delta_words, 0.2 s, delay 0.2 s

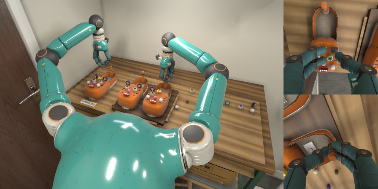R 124 567 847, 0 100 -1, 72 0 70, 2, tips 0 -10 145, 12 9 145, -12 9 146. L -240 492 917, -1 100 0, 91 1 -41, 16, tips 0 17 146, 12 -16 147, -12 -16 146. Base. Camera 678, -2 62 78, 100 3 0

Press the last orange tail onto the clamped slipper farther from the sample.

R left 1 away 1 tipaway 0 open 7t500496501i500504501m500504500 L up 1 tipaway 0 open 1t500500500i500500500m500500500 B500500500
